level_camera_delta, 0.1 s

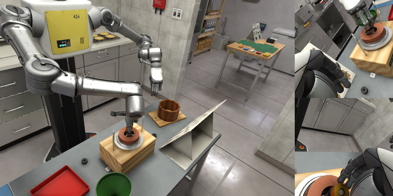R -24 651 693, -1 100 -2, -2 2 100, 33, tips 15 27 133, 27 76 135, 7 76 135, -11 47 61. L 94 600 966, 0 100 0, -20 0 98, 25, tips 15 -30 134, 25 -71 135, 7 -71 135, -11 -44 71. Base. Camera 865, 6 56 83, 100 -10 0

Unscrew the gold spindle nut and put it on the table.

R498500501501555499501t500499500m500501500r500498506 L500500500500500500501t499500500i500500500m500500500r500500500 B500500500
